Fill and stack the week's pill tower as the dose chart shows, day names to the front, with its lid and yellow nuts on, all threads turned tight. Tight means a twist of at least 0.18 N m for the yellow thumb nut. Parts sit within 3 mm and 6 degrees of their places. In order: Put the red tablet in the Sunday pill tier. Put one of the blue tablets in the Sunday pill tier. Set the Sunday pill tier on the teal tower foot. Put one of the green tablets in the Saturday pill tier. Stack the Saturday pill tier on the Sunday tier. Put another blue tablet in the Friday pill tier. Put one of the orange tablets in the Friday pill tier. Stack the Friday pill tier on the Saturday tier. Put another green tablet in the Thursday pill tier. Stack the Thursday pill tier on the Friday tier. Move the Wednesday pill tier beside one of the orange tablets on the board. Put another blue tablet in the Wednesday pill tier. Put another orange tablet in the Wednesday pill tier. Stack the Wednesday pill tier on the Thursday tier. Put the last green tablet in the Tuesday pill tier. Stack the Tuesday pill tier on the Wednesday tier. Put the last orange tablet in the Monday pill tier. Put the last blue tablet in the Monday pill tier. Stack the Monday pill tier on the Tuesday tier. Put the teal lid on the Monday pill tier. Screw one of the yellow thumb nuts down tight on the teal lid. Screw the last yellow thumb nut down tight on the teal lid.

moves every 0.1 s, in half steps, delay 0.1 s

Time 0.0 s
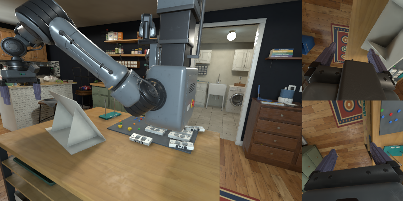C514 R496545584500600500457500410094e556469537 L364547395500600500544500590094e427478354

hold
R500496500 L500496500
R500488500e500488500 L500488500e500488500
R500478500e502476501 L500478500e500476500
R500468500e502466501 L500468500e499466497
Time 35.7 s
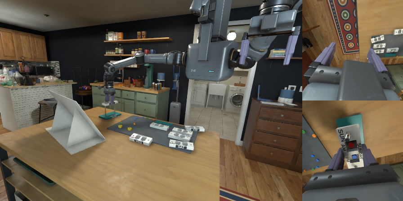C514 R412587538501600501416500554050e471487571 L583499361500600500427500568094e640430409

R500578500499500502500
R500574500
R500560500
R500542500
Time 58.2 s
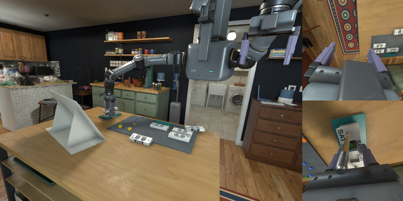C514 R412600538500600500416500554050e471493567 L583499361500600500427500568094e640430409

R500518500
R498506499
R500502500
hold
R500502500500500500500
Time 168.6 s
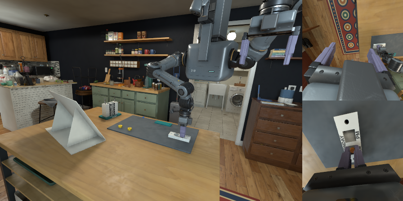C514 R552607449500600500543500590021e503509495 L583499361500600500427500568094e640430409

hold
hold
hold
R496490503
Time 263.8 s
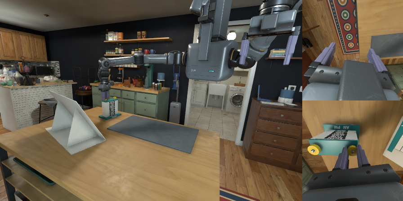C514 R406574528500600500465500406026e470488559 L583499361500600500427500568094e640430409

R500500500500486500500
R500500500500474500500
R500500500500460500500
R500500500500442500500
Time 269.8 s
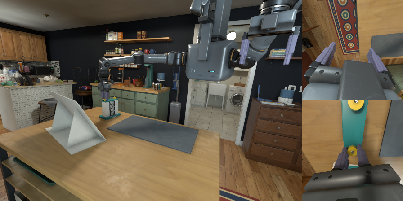C514 R406574528500600500586500450028e470486559 L583499361500600500427500568094e640430409

R500500500500602500500e498500499
R500500500500602500500e498496499
R500500500500602500500
R500500500500600500500e502498501
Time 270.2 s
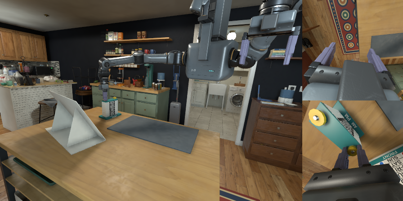C514 R406574528500600500525500403028e470487559 L583499361500600500427500568094e640429409

R500500500500586500500
R500500500500568500500
R500500500500540500500
hold
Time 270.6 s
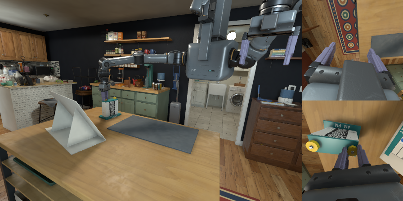C514 R406574528500600500467500405028e470487559 L583499361500600500427500568094e640430409

hold
R500500500500494500510
R500498500500486500500
R500498500500474500500
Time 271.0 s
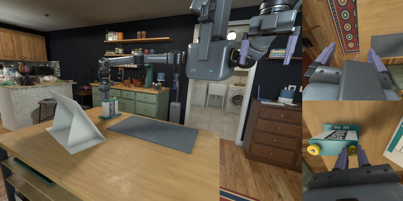C514 R406574528500600500468500405028e470487559 L583499361500600500427500568094e640430409

R500498500500460500500
R500500500500442500500
R498500499500426500500e501486498
R500500500500408500500
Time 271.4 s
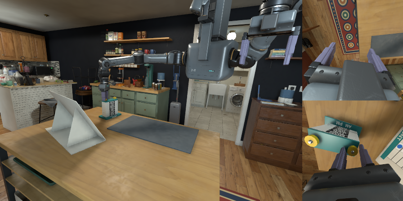C514 R406574528500600500504500400038e470485559 L583499361500600500427500568094e640430409

R500500500500394500500
R500500500500390500500
R500500500500388500500
R500500500500388500500
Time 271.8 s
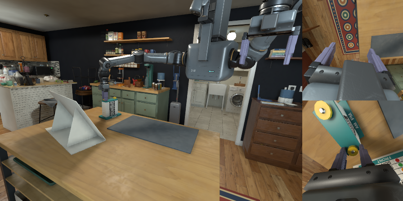C514 R406574528500600499575499434038e470482559 L583499361500600500427500568094e640430409

R500500500502390501500
R500500500500390500500
R499500502500388500500e503500499
R500500500500388500500
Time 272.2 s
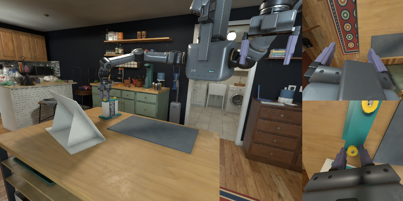C514 R406574528500600500599500513038e470481558 L583499361500600500427500568094e640430409

R500500500500388500500e497502501
R498498499500388500500
R499500502500390500500e500504500
R500500500500388500500
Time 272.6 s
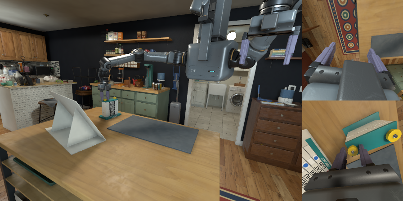C514 R406574528500600500555500583038e470481558 L583499361500600500427500568094e640430409

R502500501500388500500e501502503
R501500498500388500500
R499500502500390500500e500500500
R500500500500388500500
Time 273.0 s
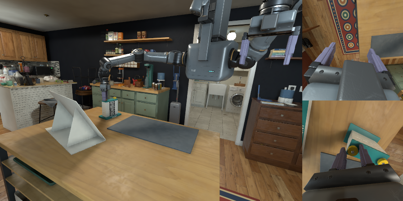C514 R406574528500600500474500596038e470481558 L583499361500600500427500568094e640430409

R500500500500388500500e499502502
R501500498500388500500
R500500500500388500500e499498502
R500500500500388500500e502502501
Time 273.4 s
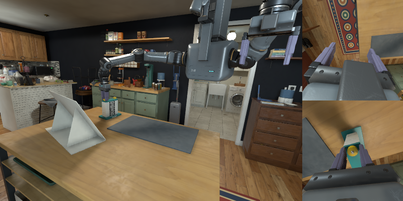C514 R406574528500600500410500543038e470480558 L583499361500600500427500568094e640430409

R499500502500392500500
R500500500500408500500
R501498498500430500500
R500500500501462498500
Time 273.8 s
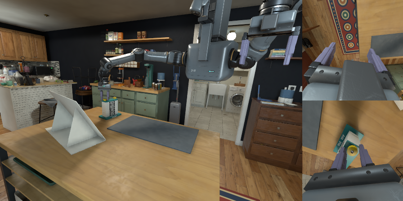C514 R406574528500600500405500470038e470479559 L583499361500600500427500568094e640430409

R500500500500488500500
R500502500500498500500
hold
hold
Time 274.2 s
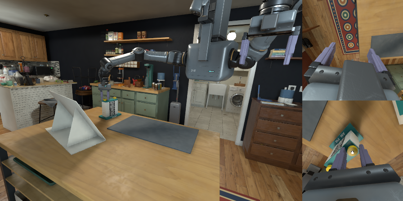C514 R406574528500600500409500460038e470479558 L583499361500600500427500568094e640430409

R500500500500506500482
R500500500500514500500
R500500500500528500500
R500500500500542500500
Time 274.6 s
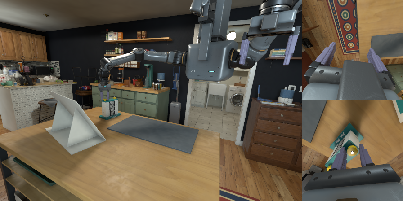C514 R406574528500600500406500467038e470479558 L583499361500600500427500568094e640430409

R500500500500558500500
R500500500500574500500
R500500500500592500500
R500500500500602500500
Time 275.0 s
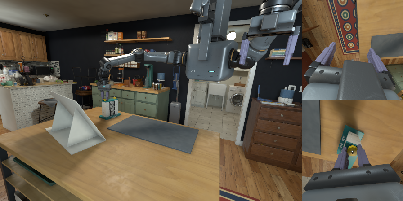C514 R406574528500600500401500516028e470482558 L583499361500600500427500568094e640430409

R498500499500606500500
R498500499500608500500
R498500499500608500500
R500500500500606500500
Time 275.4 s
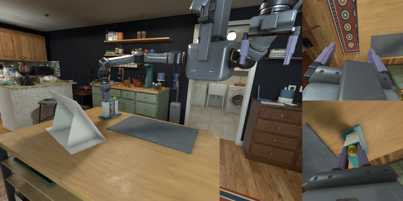C514 R406574528501600500444501583028e470485558 L583499361500600500427500568094e640430409

R500500500502606501500e500502500
R498500499502606501500
R498500499500592500500e499498497
R500500500500576500500
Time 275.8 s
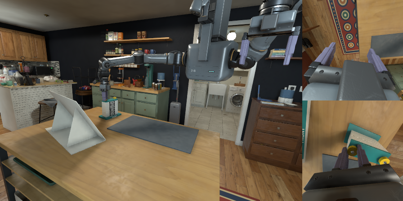C514 R406574528501600500520500598028e470486558 L583499361500600500427500568094e640430409

R500500500502568501500
R500500500502564501500e498498499
R500500500500564500500
R500500500500564500500
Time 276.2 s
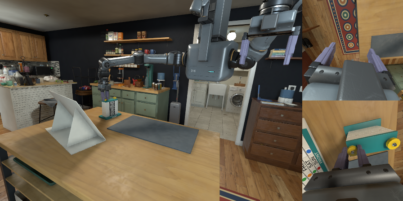C514 R406574528500600500565500576028e470486558 L583499361500600500427500568094e640430409

R500500500500564500500e500498500
R500500500500564500500
R500498500500564500500
R500500500500562500490e500498500
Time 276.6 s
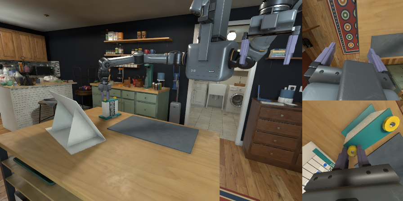C514 R406574528500600500593500536027e470487559 L583499361500600500427500568094e640430409

R500500500500564500500
R500500500500564500500e502496501
R500500500500564500500
R500500500500564500500
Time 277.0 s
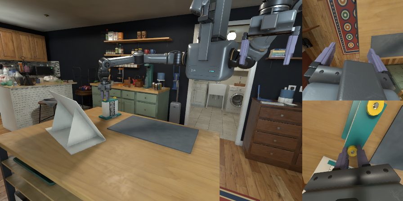C514 R406574528500600500599500490026e470486559 L583499361500600500427500568094e640430409

R500500500500564500500e502498501
R500500500500562500500
R500500500500548500500
R500500500500532500500
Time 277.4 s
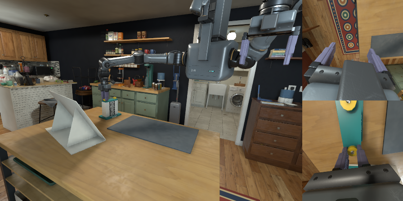C514 R406574528500600500585500447026e470486559 L583499361500600500427500568094e640430409

R500500500500524500500
R500500500500524500500
R500500500500524500500e497494501
R500500500500526500500
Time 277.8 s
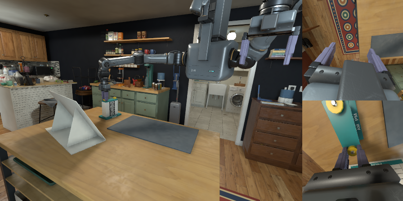C514 R406574528500600500574499433026e470486559 L583499361500600500427500568094e640430409

R500500500500540500500
R500500500500556500500
R500500500500564500500e498498499
R500500500500564500500
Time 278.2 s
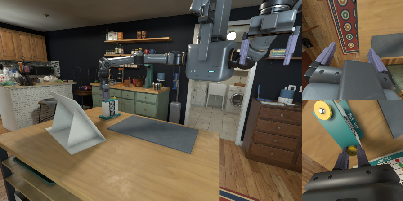C514 R406574528500600500549500413028e470486559 L583499361500600500427500568094e640430409

R498500499500540500500
R500500500500516500500
hold
hold
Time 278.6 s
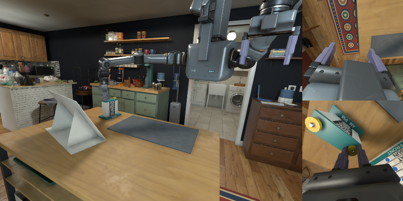C514 R406574528500600500528500404028e470487559 L583499361500600500427500568094e640430409

R500500500500502500537
hold
hold
hold
hold
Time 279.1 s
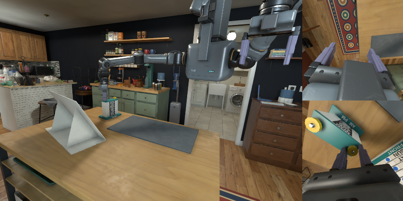C514 R406574528500600500527500404049e470487559 L583499361500600500427500568094e640430409

hold
hold
hold
R500486500e496484503
R503470499e497472510
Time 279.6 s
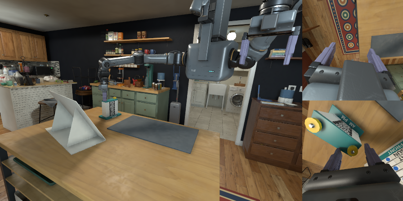C514 R406574528500600500527500404065e470485559 L583499361500600500427500568094e640430409

R513446500e500458531
R533434501e505450549
R560438500e510456576
R587454500e515468587
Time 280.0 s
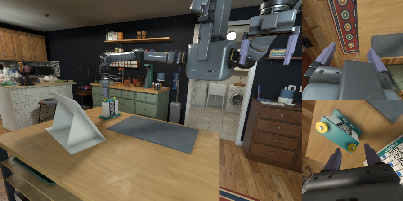C514 R411562528500600500527500404065e471476570 L583499361500600500427500568094e640430409

R592462498e518472578
R585470499e518482560
R563478499
R538488500
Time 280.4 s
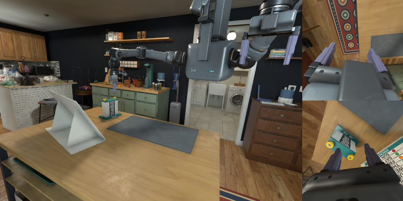C514 R430554528499600500527500404065e475472584 L583499361500600500427500568094e640430409

R516494499
hold
hold
R500500500
